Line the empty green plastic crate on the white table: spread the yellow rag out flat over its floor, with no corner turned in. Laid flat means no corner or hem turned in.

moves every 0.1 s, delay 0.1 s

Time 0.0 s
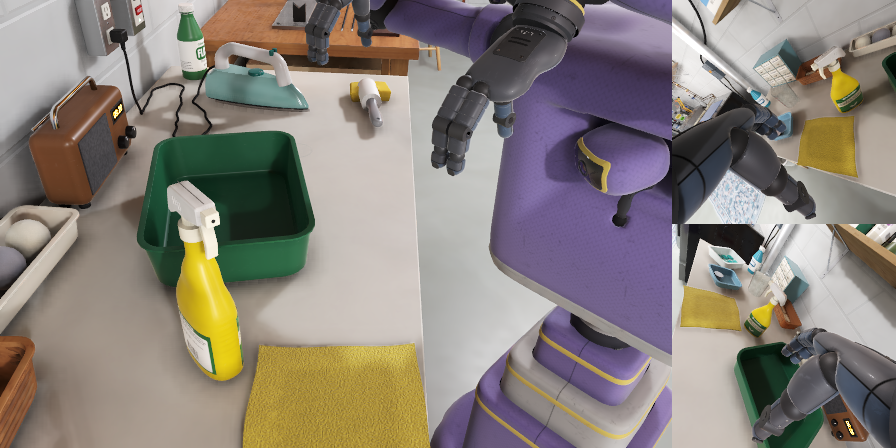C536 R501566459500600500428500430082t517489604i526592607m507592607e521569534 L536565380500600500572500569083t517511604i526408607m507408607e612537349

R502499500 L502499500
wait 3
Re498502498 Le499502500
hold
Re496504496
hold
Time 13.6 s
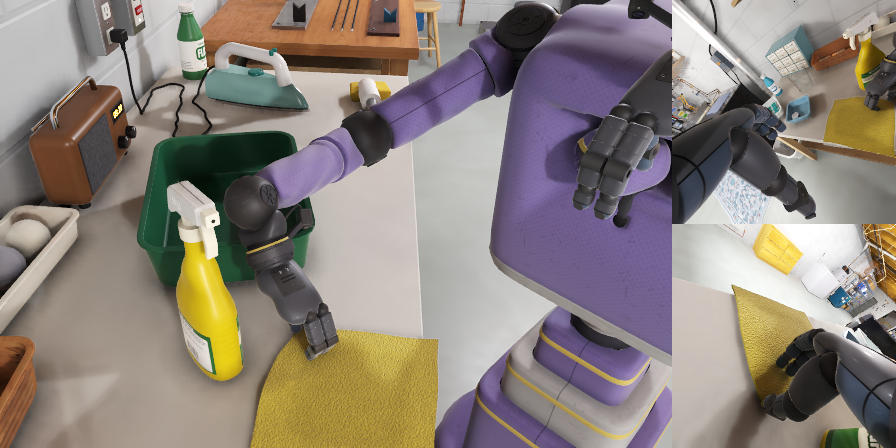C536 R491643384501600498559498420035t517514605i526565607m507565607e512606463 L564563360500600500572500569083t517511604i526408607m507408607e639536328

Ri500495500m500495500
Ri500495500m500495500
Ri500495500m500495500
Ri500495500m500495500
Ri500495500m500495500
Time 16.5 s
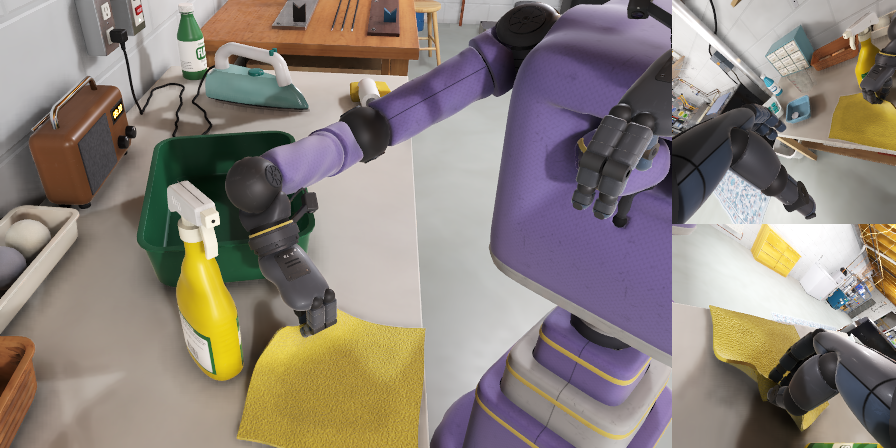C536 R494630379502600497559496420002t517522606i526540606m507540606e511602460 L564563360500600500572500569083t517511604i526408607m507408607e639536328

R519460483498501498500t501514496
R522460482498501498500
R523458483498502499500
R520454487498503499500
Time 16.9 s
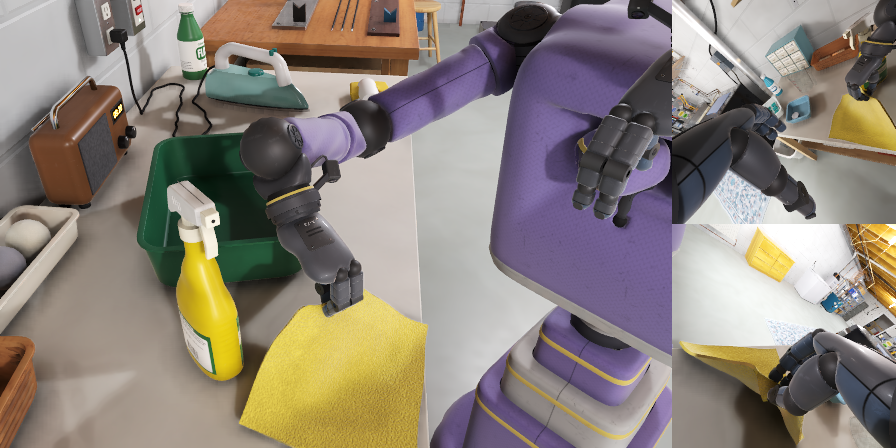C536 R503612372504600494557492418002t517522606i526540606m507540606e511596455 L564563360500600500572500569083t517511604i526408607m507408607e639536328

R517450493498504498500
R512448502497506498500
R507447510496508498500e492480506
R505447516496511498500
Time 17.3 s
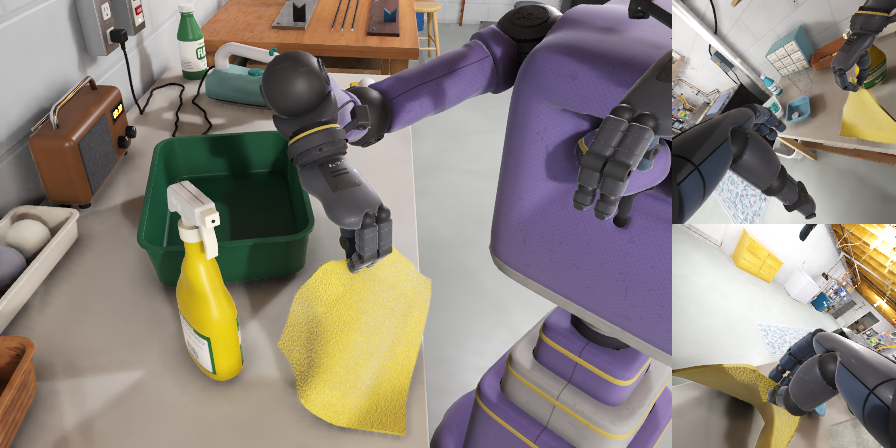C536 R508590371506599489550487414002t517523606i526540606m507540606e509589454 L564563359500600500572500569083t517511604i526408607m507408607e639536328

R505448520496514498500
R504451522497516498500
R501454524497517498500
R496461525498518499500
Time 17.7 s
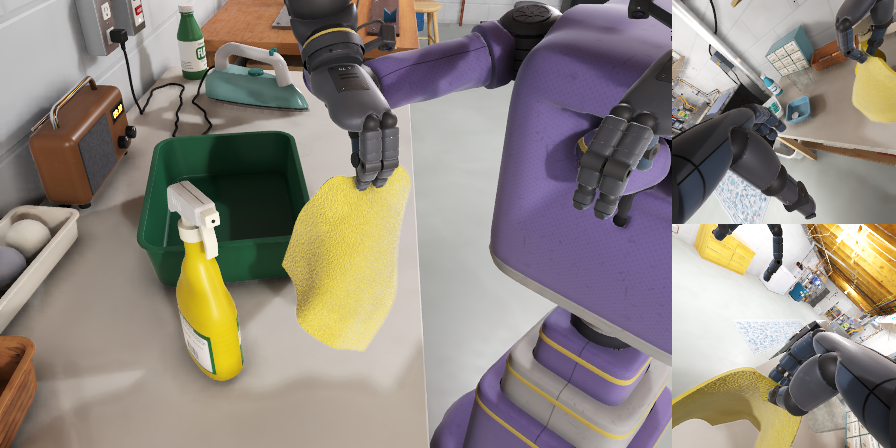C536 R509569380505598482528481406002t516523605i526540607m507540607e505582461 L564563360500600500572500569083t517511604i526408607m507408607e639536328

R491469526499518500500
R482476530500518500500
R474481536500517500500
R469485539501516500500
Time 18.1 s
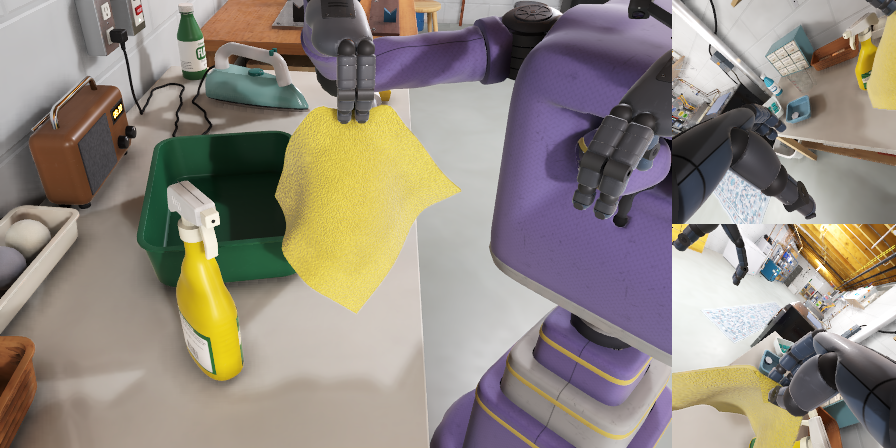C536 R501558393501598481502481402002t516522605i526540607m507540607e502576471 L564563360500600500572500569083t517511604i526408607m507408607e639536328

R467488540501515500500
R466490540501514500500
R465492540501514500500
R465494539501513500500
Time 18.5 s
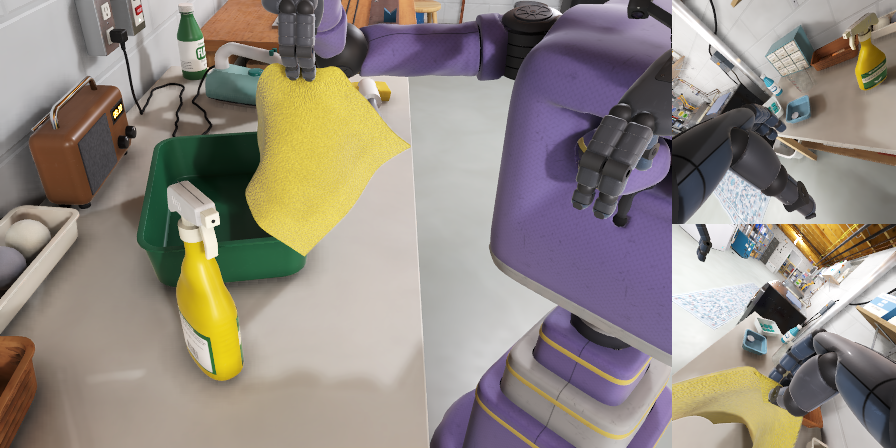C536 R485555411497598482480482404002t515522605i526540607m507540607e502574484 L564563360500600500572500569083t517511604i526408607m507408607e639536328

R464496538501513500500
R462498537501513500500
R461499535501512500500
R460498533501511501500
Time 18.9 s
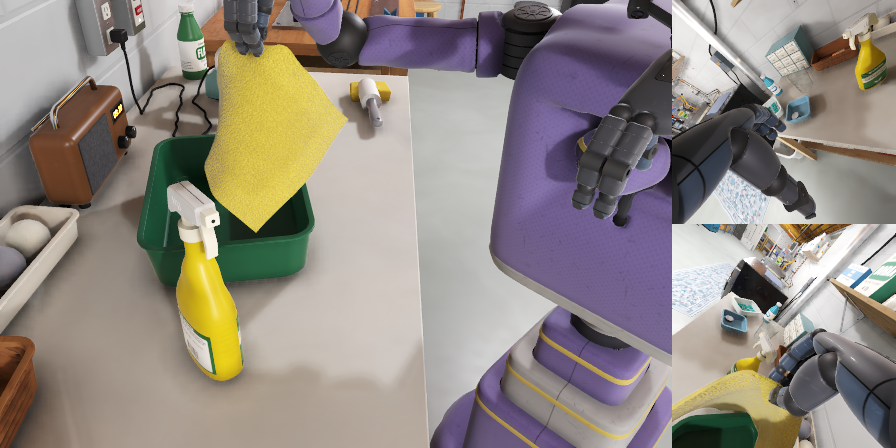C536 R468554427495599484462483409002t515522605i526540607m507540607e502572494 L564563360500600500572500569083t517511604i526408607m507408607e639536328

R458497532501511501500
R457498530501510500500
R458499528501509500500
R463498524501508500500
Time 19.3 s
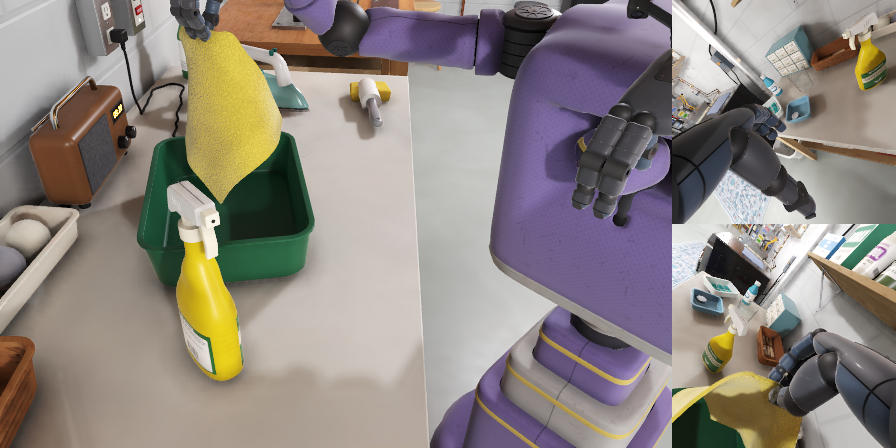C536 R449554440493599486449485415002t515522605i526540607m507540607e503568495 L564563360500600500572500569083t517511604i526408607m507408607e639536328

R471498518501506500500
R485498510501503501500
R497498503501501501500
hold
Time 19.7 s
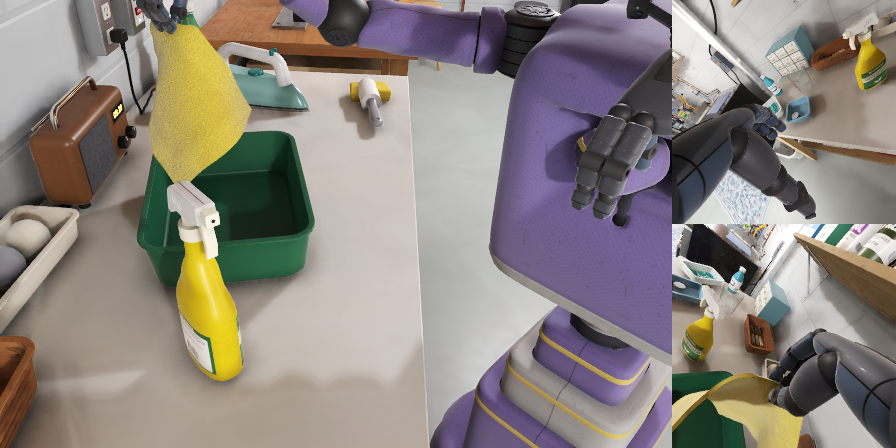C536 R440554446492599488444486418002t515522605i526540607m507540607e502565494 L564563360500600500572500569083t517511604i526408607m507408607e639536328

hold
hold
hold
R502498499
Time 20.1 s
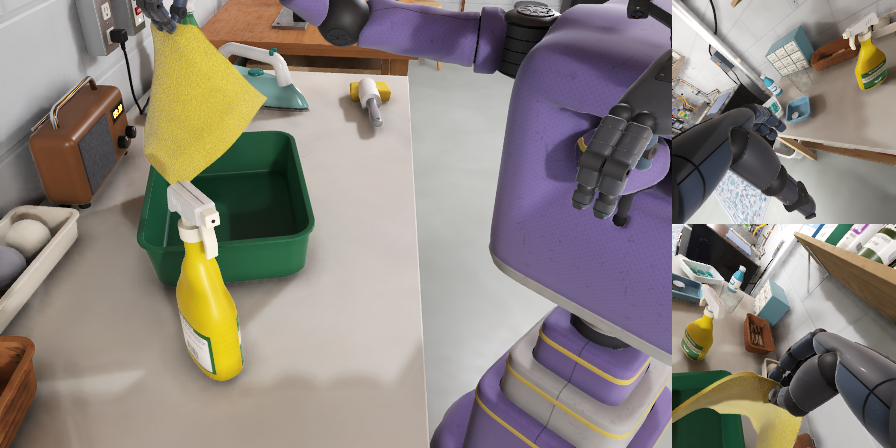C536 R440554446492599488444486418002t515522605i526540607m507540607e502565494 L564563360500600500572500569083t517511604i526408607m507408607e639536328

R502497499
R503497499
hold
hold
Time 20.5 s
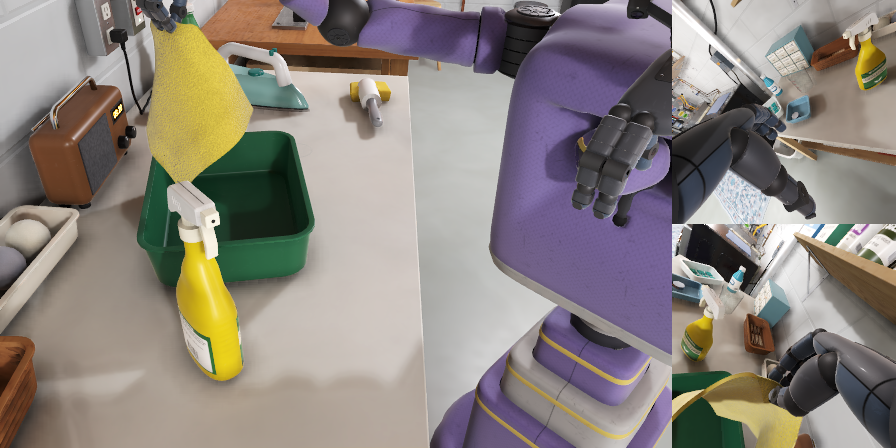C536 R440554445492599488444486418002t515522605i526540607m507540607e502564493 L564563360500600500572500569083t517511604i526408607m507408607e639536328

hold
hold
hold
hold
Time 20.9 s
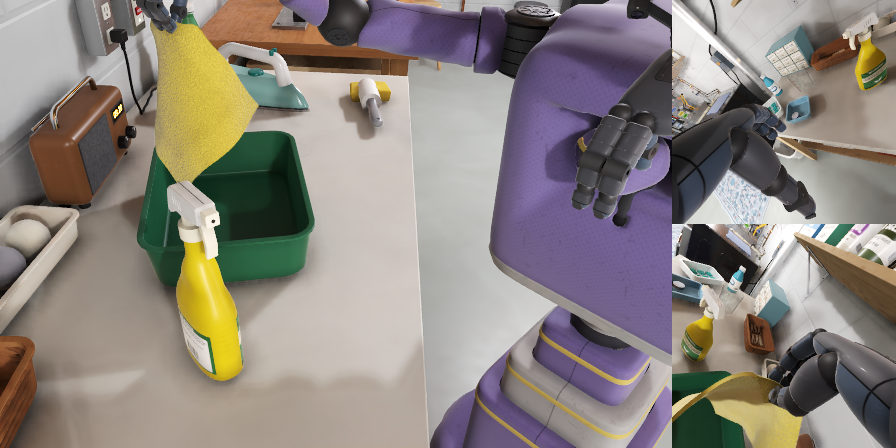C536 R440554445492599488444486418002t515522605i526540607m507540607e502564493 L564563360500600500572500569083t517511604i526408607m507408607e639536328

hold
hold
hold
hold
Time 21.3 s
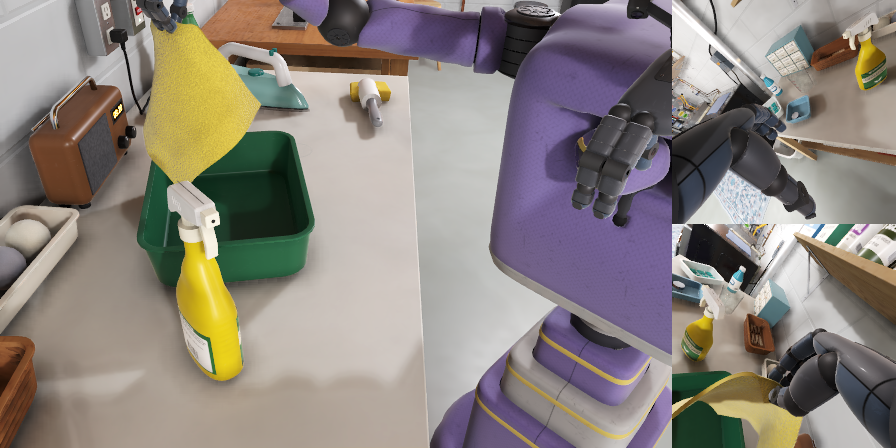C536 R440554445492599488444486418002t515522605i526540607m507540607e502564493 L564563360500600500572500569083t517511604i526408607m507408607e639536328

hold
hold
hold
hold
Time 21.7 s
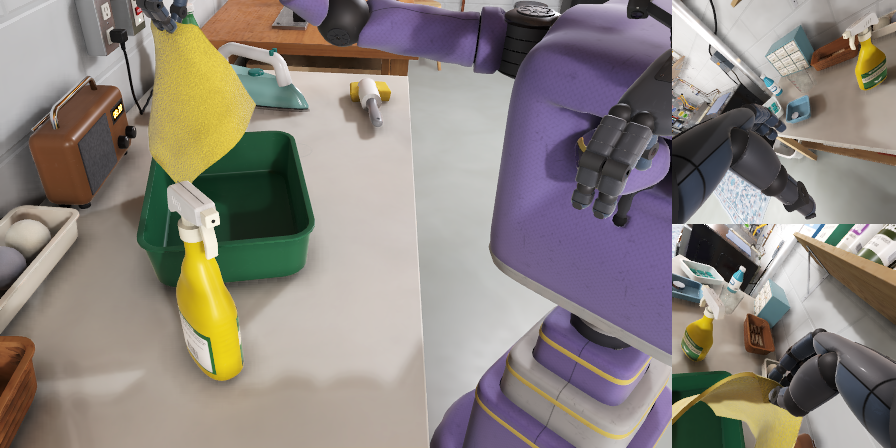C536 R440554445492599488444486418002t515522605i526540607m507540607e502564493 L564563360500600500572500569083t517511604i526408607m507408607e639536328

hold
hold
hold
hold
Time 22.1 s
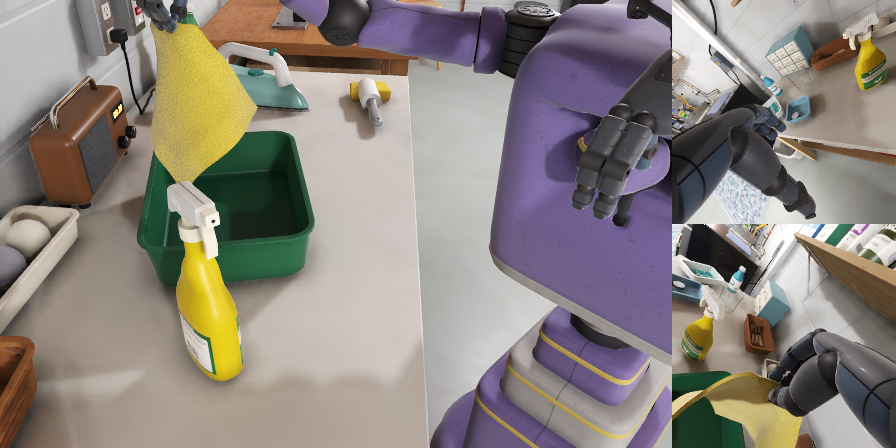C536 R440554445492599488444486418002t515522605i526540607m507540607e502564493 L564563360500600500572500569083t517511604i526408607m507408607e639536328

hold
hold
hold
hold
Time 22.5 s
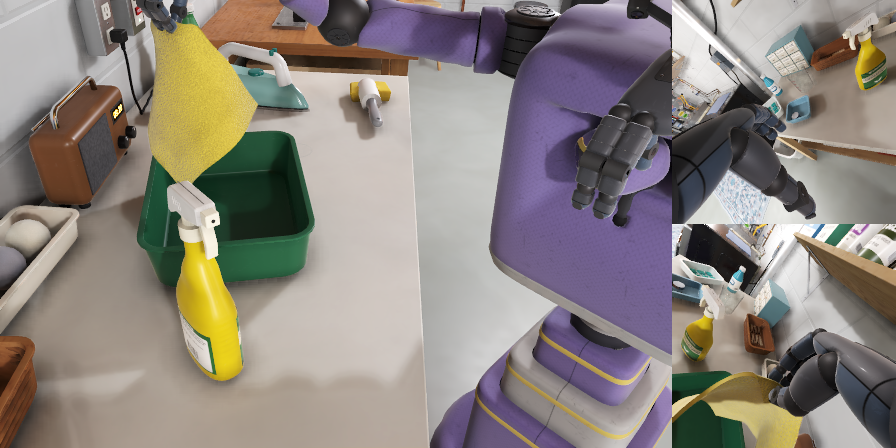C536 R440554445492599488444486418002t515522605i526540607m507540607e502564493 L564563360500600500572500569083t517511604i526408607m507408607e639536328

hold
hold
hold
hold
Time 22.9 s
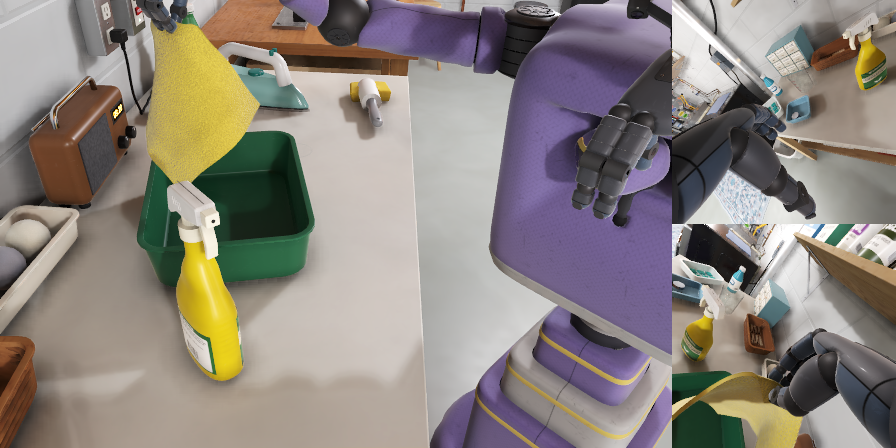C536 R440554445492599488444486418002t515522605i526540607m507540607e502564493 L564563360500600500572500569083t517511604i526408607m507408607e639536328

hold
hold
hold
hold
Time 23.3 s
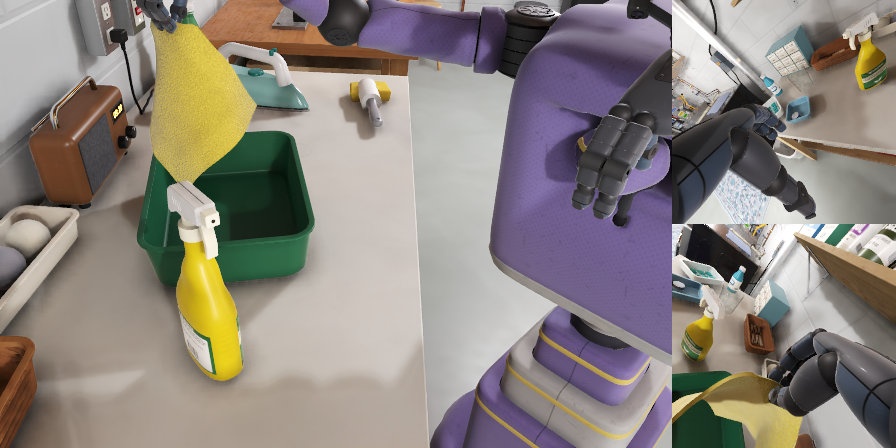C536 R440554445492599488444486418002t515522605i526540607m507540607e502564493 L564563360500600500572500569083t517511604i526408607m507408607e639536328

hold
hold
hold
hold
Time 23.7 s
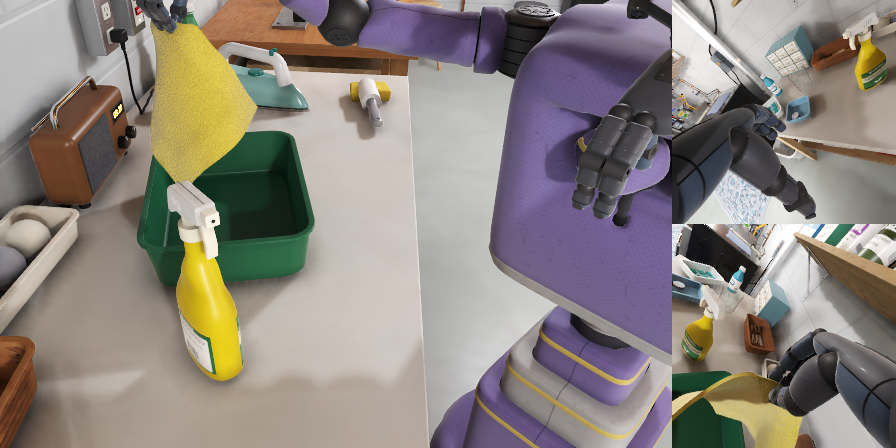C536 R440554445492599488444486418002t515522605i526540607m507540607e502564493 L564563360500600500572500569083t517511604i526408607m507408607e639536328

hold
hold
hold
hold
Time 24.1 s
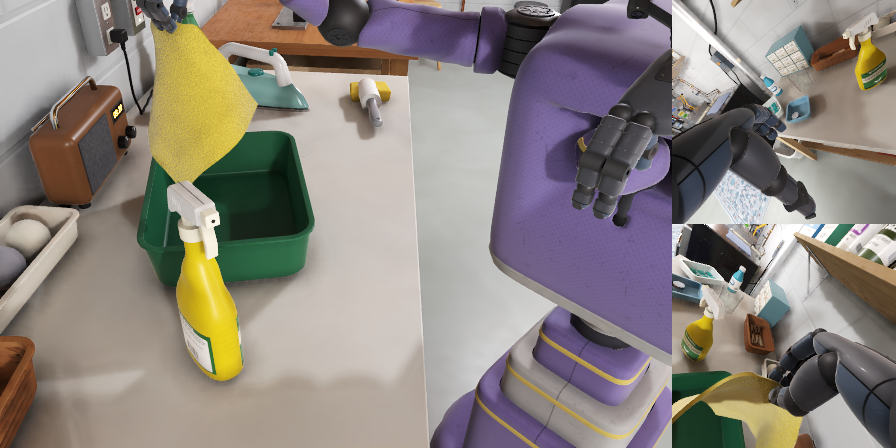C536 R440554445492599488444486418002t515522605i526540607m507540607e502564493 L564563360500600500572500569083t517511604i526408607m507408607e639536328

hold
hold
hold
hold
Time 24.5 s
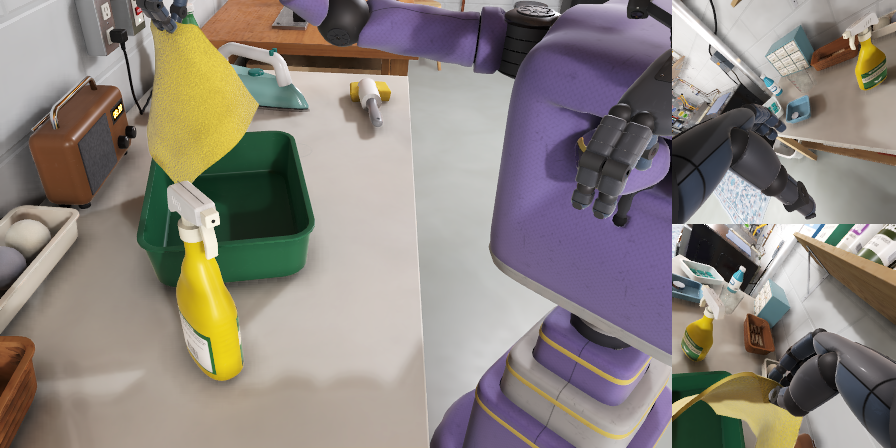C536 R440554445492599488444486418002t515522605i526540607m507540607e502564493 L564563360500600500572500569083t517511604i526408607m507408607e639536328

hold
hold
hold
hold
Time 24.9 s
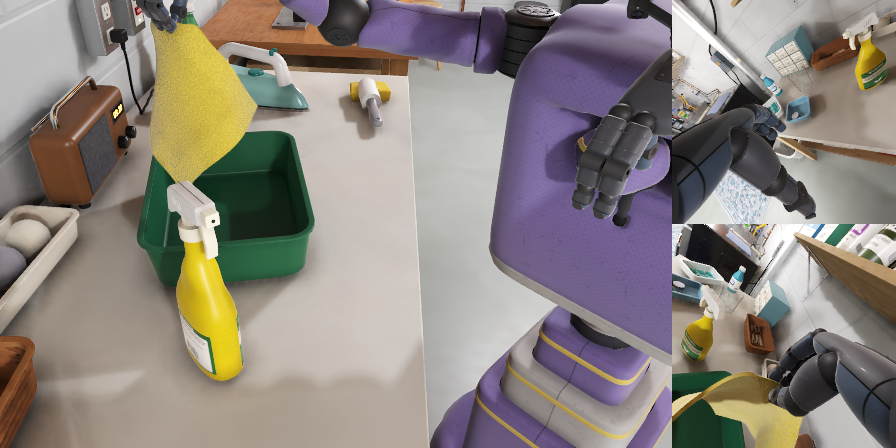C536 R440554445492599488444486418002t515522605i526540607m507540607e502564493 L564563360500600500572500569083t517511604i526408607m507408607e639536328

hold
R502498502500509500500
R503499505500517500500
R504499507500519501500
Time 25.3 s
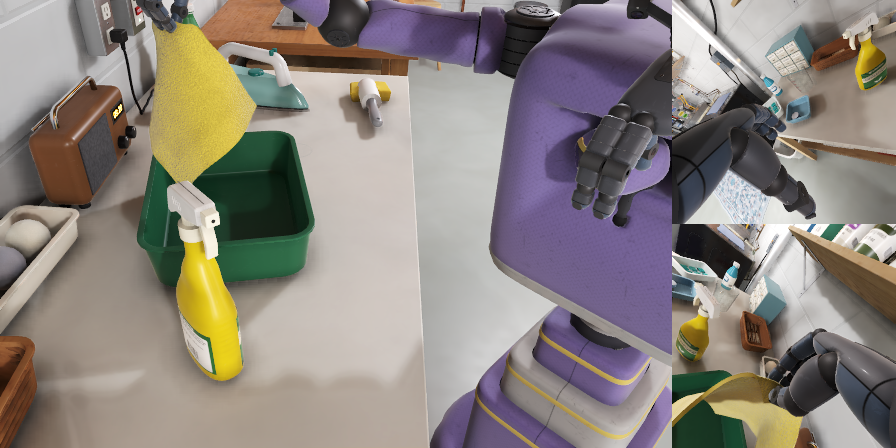C536 R441554446491599489435486426002t515522605i526540607m507540607e503566495 L564563360500600500572500569083t517511604i526408607m507408607e639536328

R503499509500519501500
R502499509499519500500e502503510
R502499509499519500500e502500510
R502499510500519500500e501501505
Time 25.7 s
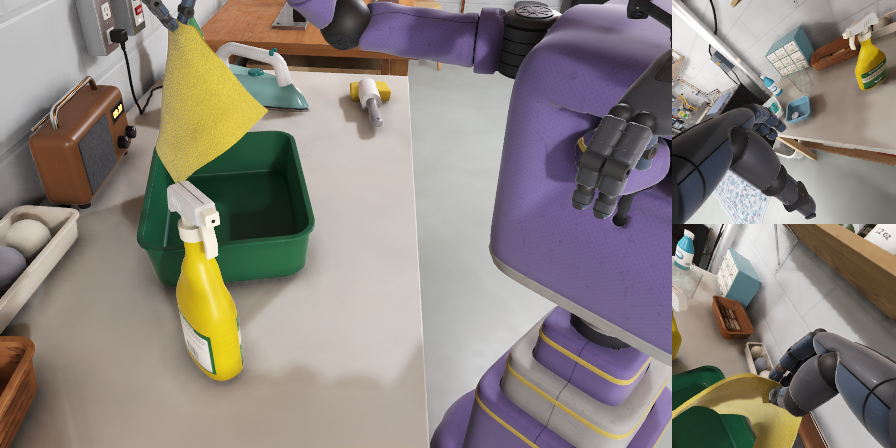C536 R441554450487599492416485448002t515523605i526540607m507540607e504568501 L564563360500600500572500569083t517511604i526408607m507408607e639536328

R502500510500520500500e500501502
R500501510500520500500
R499500511500519500500
R499500512500519500500
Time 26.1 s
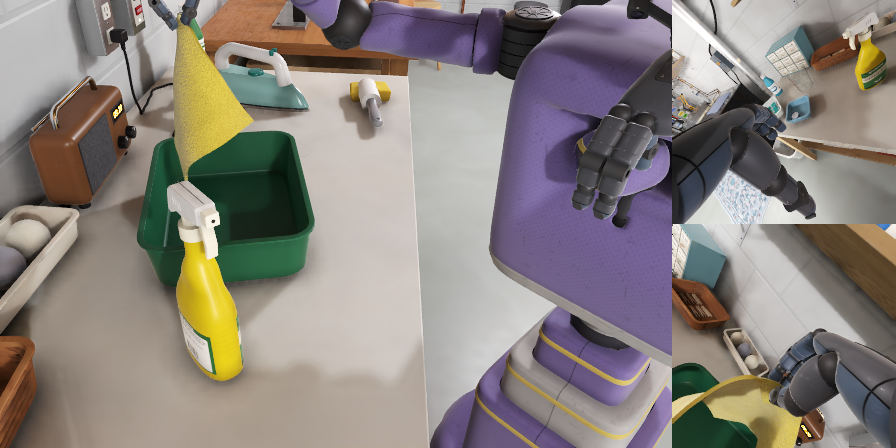C536 R440555455486599496404485474002t514523605i526540607m507540607e504568502 L564563360500600500572500569083t517511604i526408607m507408607e639536328

R498501513500519501500
R497502514501519501500
R496503515501519500500
R494503516500519500500
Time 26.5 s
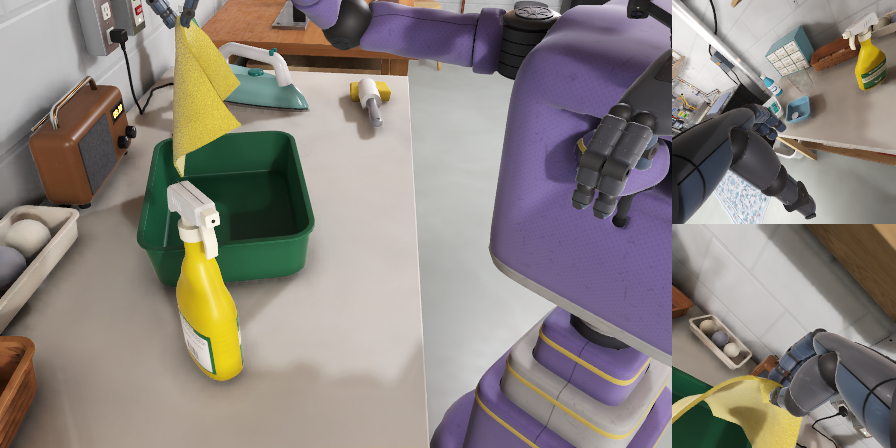C536 R438557461485599501401485503002t514523605i526540607m507540607e504568502 L564563360500600500572500569083t517511604i526408607m507408607e639536328

R493504517500519500500
R491505518500520500500
R488506519500520501500
R483507523500519501500
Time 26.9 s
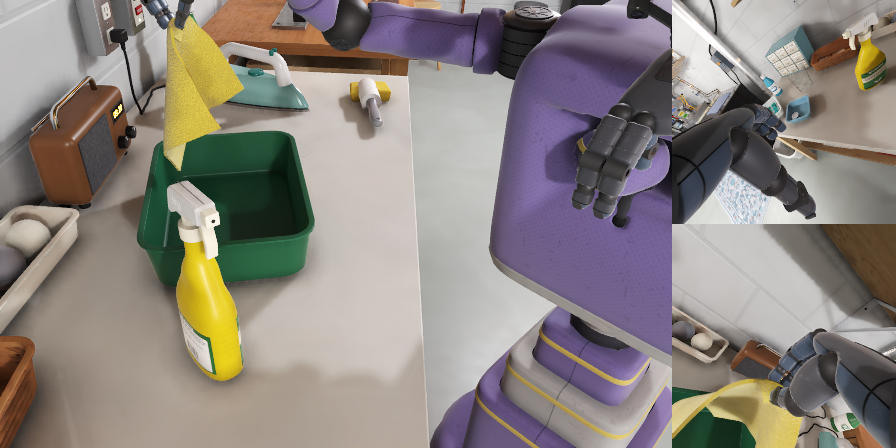C536 R433560469485599505406485532002t514523605i526540607m507540607e504568500 L564563360500600500572500569083t517511604i526408607m507408607e639536328

R478509527500519500500
R475511529500519500500
R476513526500519500500
R487523513499515499500
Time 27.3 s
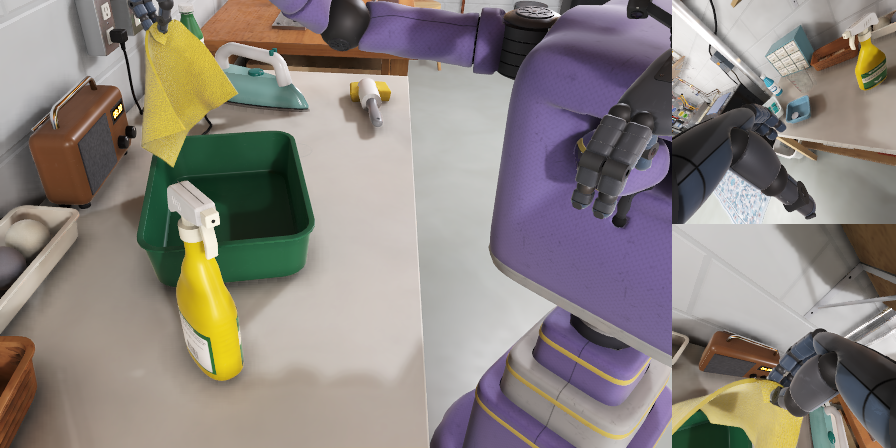C536 R422565481488599508419486557002t514523605i526540607m507540607e503566495 L564563360500600500572500569083t517511604i526408607m507408607e639536328

R500532499498511497500e500509497
R509535489496507495500e500514499
R514533483494504493500e500514498
R516531480493502493500e500517497
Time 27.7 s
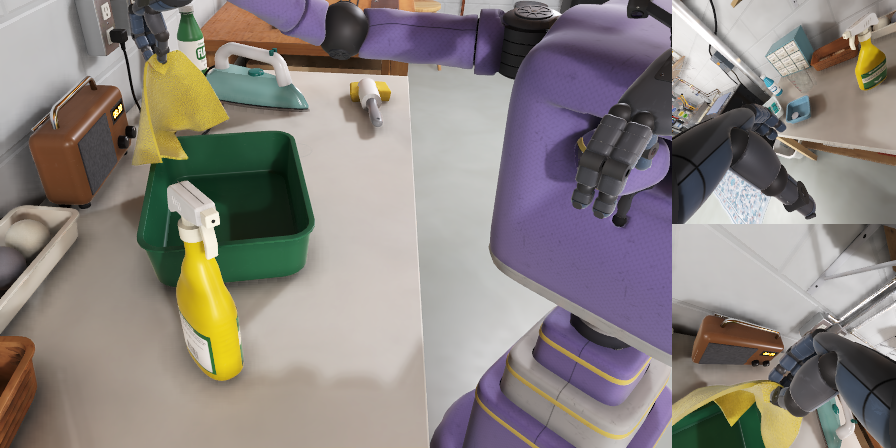C536 R424580477496600504426495567002t513523605i526540606m507540606e502572495 L564563360500600500572500569083t517511604i526408607m507408607e639536328

R517530480493502493500e500517497
R518529480493502492500e500515496
R518528480493501492500e501513498
R518527481493501492500e502514498
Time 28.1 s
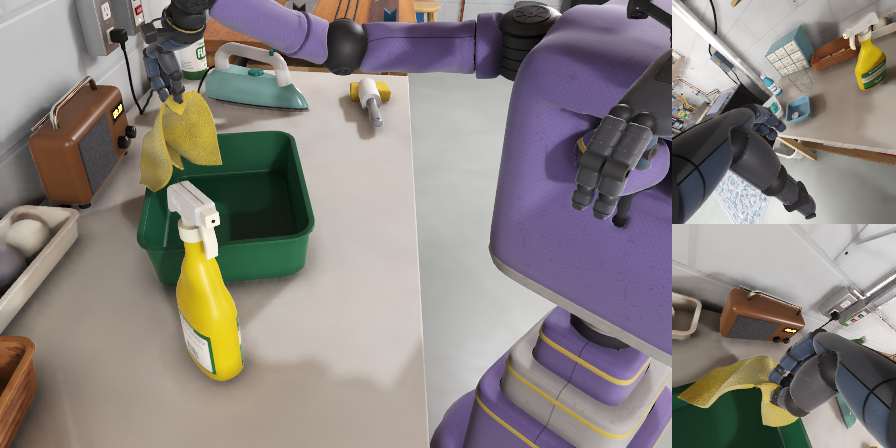C536 R431594468507600493428510569002t514522605i526540606m507540606e503579495 L564563360500600500572500569083t517511604i526408607m507408607e639536328

R518527482493501492500
R518527482492500493500
R519526483492500493500
R520525484492499492500
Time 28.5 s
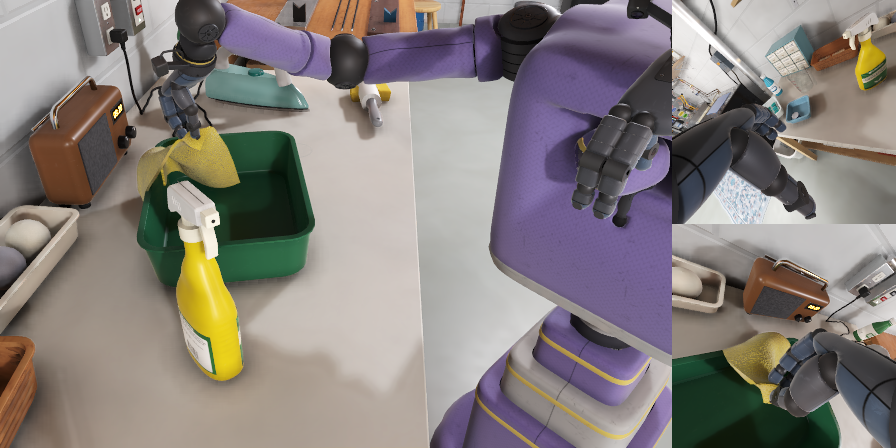C536 R439606460518597482430525567002t514522605i526540606m507540606e504586496 L564563360500600500572500569083t517511604i526408607m507408607e639536328

R521524483492498491500
R521524483492498492500
R522524484493498492500e503508506
R523523485494497493500e503502511
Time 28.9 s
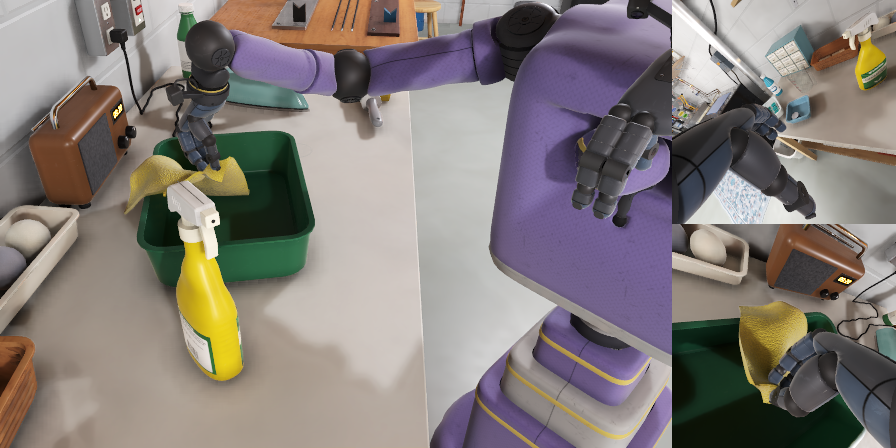C536 R448618452531591473433541561002t514522605i526539606m507539606e506592498 L564563360500600500572500569083t517511604i526408607m507408607e639536328

R522523485496497495500e504504509
R523523485498497497500
R523522485499497499500
R522521486500496501500
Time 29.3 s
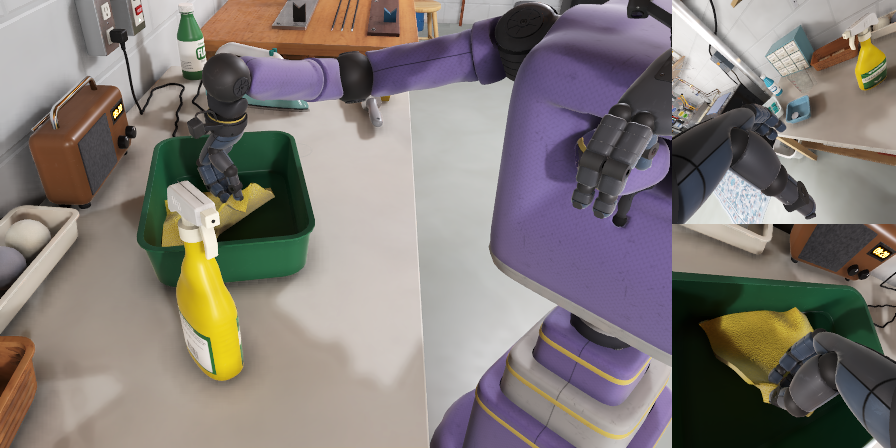C536 R457628446536588471432547557002t514522605i526539606m507539606e508595501 L564563360500600500572500569083t517511604i526408607m507408607e639536328

R522520487501496502500
R523519488502496503500
R522518490503496503500
R518515492503496504500
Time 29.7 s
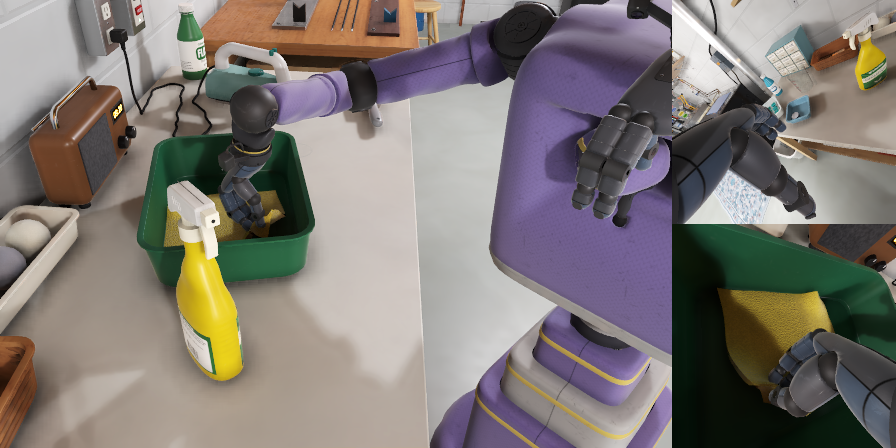C536 R466637441534591476427542554002t514522605i526539606m507539606e510600503 L564563360500600500572500569083t517511604i526408607m507408607e639536328

R514510493502497503500
R509504496501498502500
R504500499
hold
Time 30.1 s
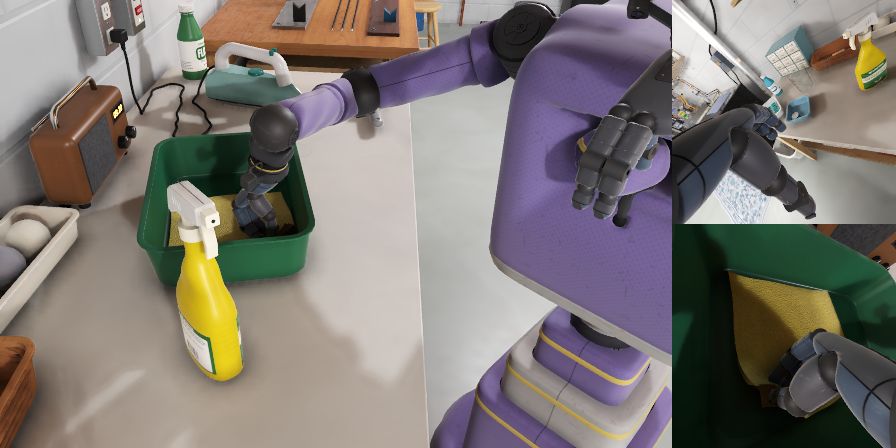C536 R470641439532592478424539552002t514522605i526539606m507540606e511601503 L564563360500600500572500569083t517511604i526408607m507408607e639536328

hold
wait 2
R500498501
hold
hold
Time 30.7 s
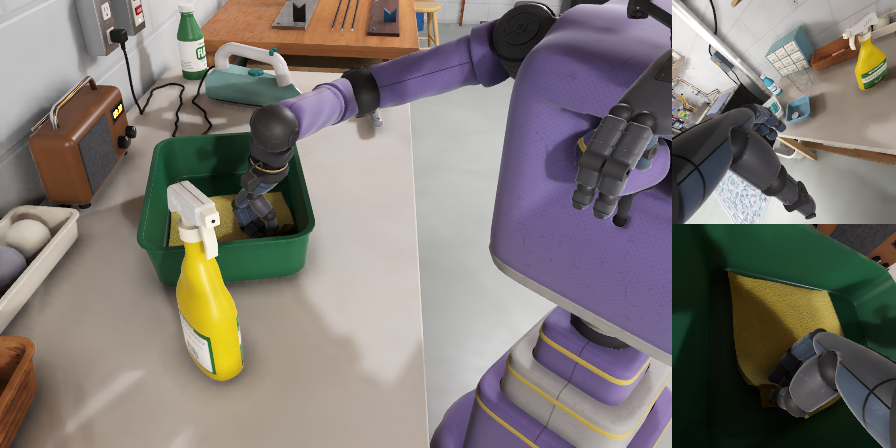C536 R469641439532592478424539552002t514522605i526539606m507540606e511601503 L564563360500600500572500569083t517511604i526408607m507408607e639536328

hold
Rt503513497i500495497m500499499
Rt503505499i500507500m500510501
Rt502496500i500517500m500522502
Rt502492500i500519500m500524501
Ri500518500m500518500
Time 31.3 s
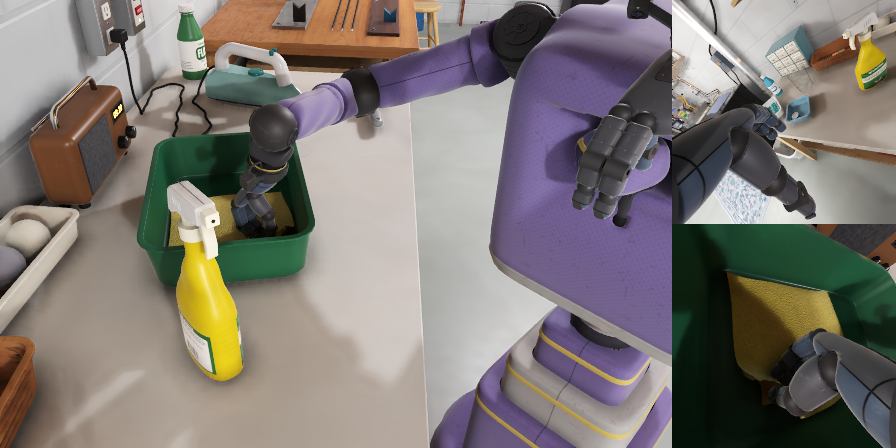C536 R469641439532592478424539552018t517520605i526555607m507555607e511601503 L564563360500600500572500569083t517511604i526408607m507408607e639536328

Ri500513499m500513499
Ri500510499m500510499
Ri500509500m500509500
hold
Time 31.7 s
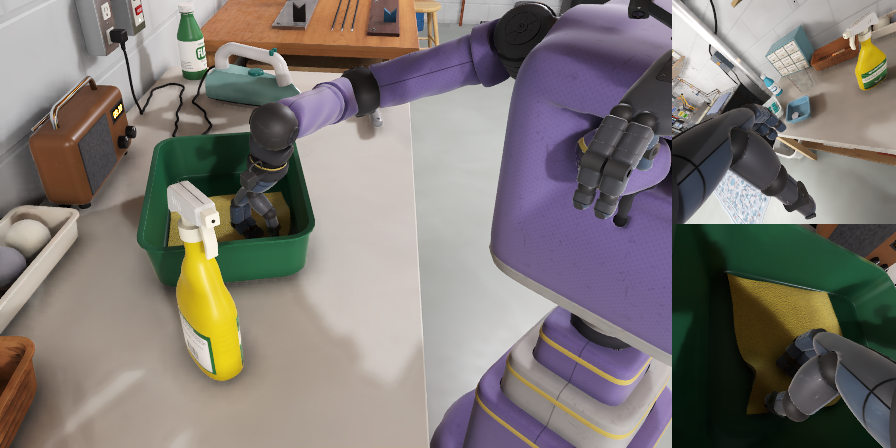C536 R469640439532592478424539552034t517515605i526565605m507565605e511601503 L564563360500600500572500569083t517511604i526408607m507408607e639536328

hold
R501495501
R500483500i500504502m500504502
R499469499e493486497
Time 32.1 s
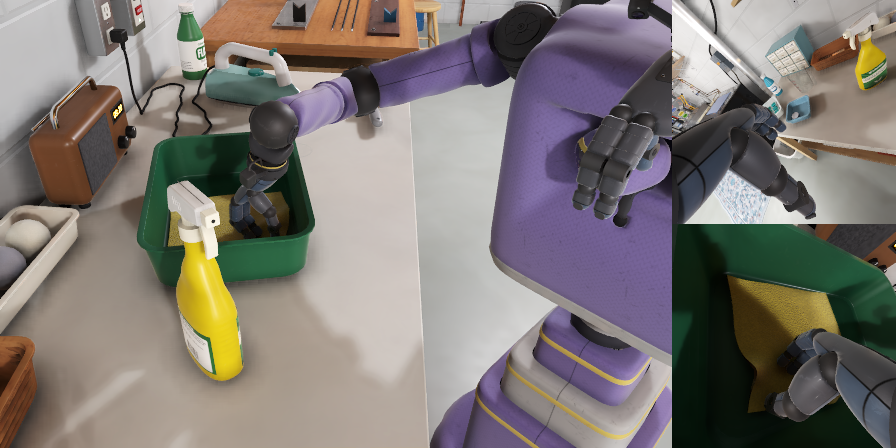C536 R469637439532592479424539552039t517515605i526570606m507570606e510600503 L564563360500600500572500569083t517511604i526408607m507408607e639536328

R500459499i500497500m500497500e490474499
R500455501i500496500m500496500e490468500
R500454503i500496500m500496500e491467500
R502457507501500501500e494468505
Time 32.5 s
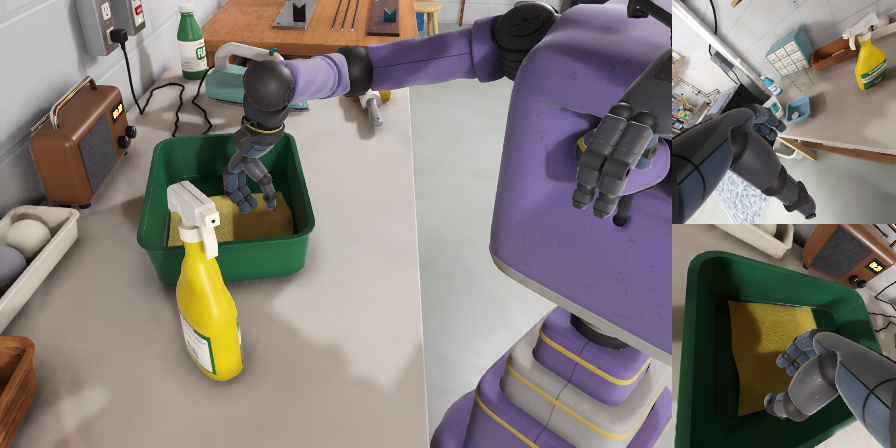C536 R468619439532592478424539552036t517515605i526567607m507567607e506588503 L564563360500600500572500569083t517511604i526408607m507408607e639536328

R505459515502500503500e498469512
R508462524503500505500e503474519
R511466531504500506500e507481524
R513471535505500507500e510485527
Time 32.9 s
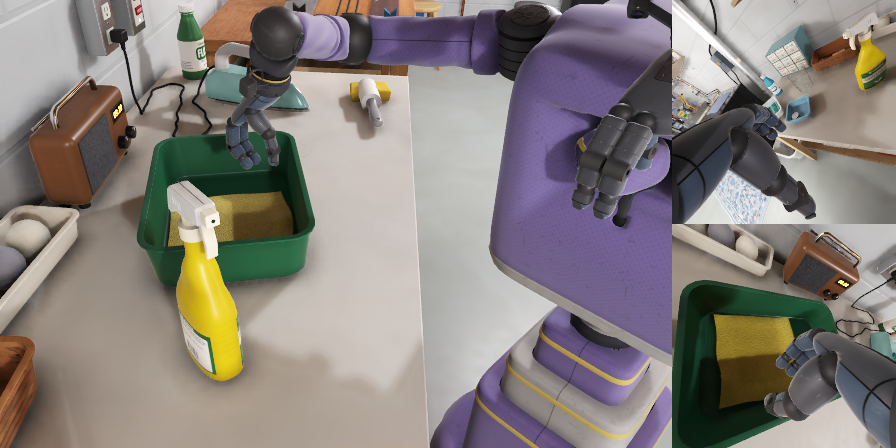C536 R471603449525595482421531553035t517515605i526566607m507566607e507576512 L564563360500600500572500569083t517511604i526408607m507408607e639536328

R514474539506500508500e513482529
R514478538506500508500e516483532
R513483535505500507500e516486528
R510489525504500505500e512492520
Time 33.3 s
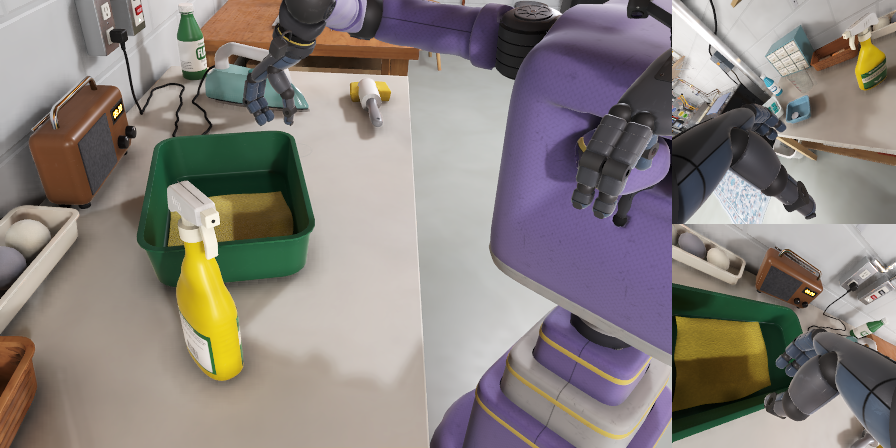C536 R476594465514599490419517555035t517515605i526566607m507566607e514569525 L564563360500600500572500569083t517511604i526408607m507408607e639536328

R505494512e505496508
hold
hold
hold
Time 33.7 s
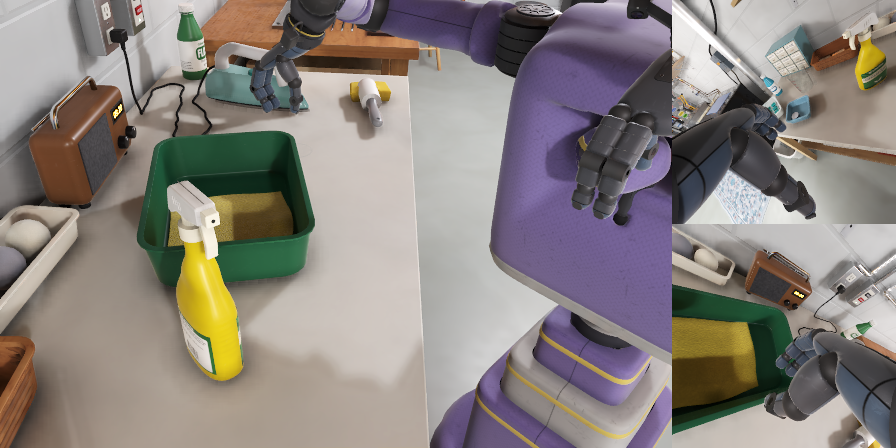C536 R476593469512599492418515556035t517515605i526566607m507566607e516568528 L564563360500600500572500569083t517511604i526408607m507408607e639535328

hold
hold
R503498500
hold
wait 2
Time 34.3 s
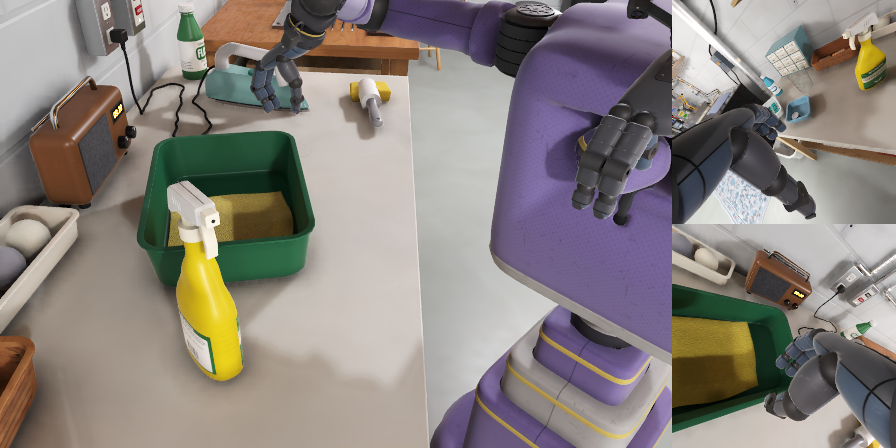C536 R477593469512599492418515556035t517515605i526566607m507566607e516568528 L564563360500600500572500569083t517511604i526408607m507408607e639535328

hold
hold
hold
hold
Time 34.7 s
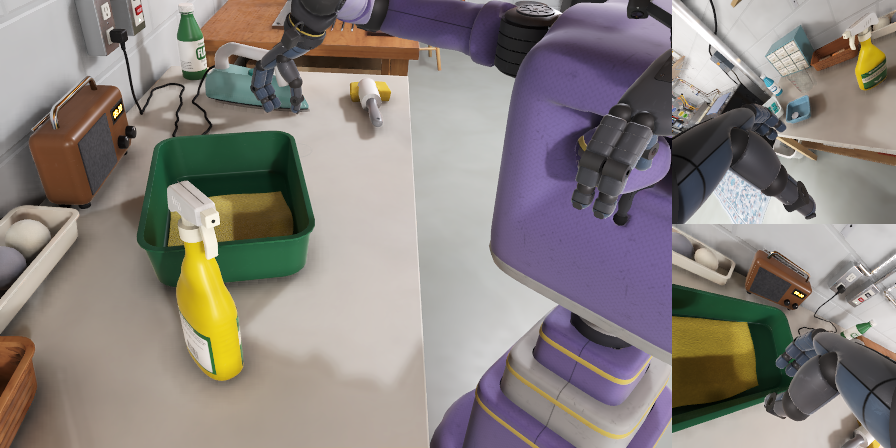C536 R477593469512599492418515556035t517515605i526566607m507566607e516568528 L564563360500600500572500569083t517511604i526408607m507408607e639535328

hold
hold
hold
hold
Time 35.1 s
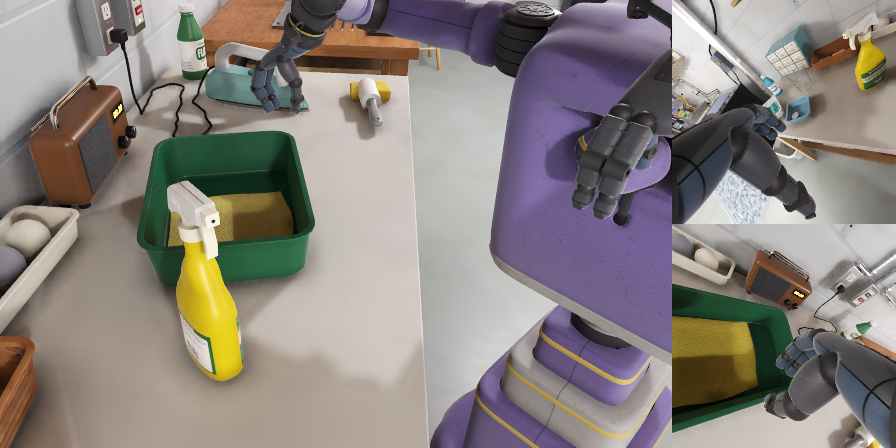C536 R477593469512599492418515556035t517515605i526566607m507566607e516568528 L564563360500600500572500569083t517511604i526408607m507408607e639535328

done
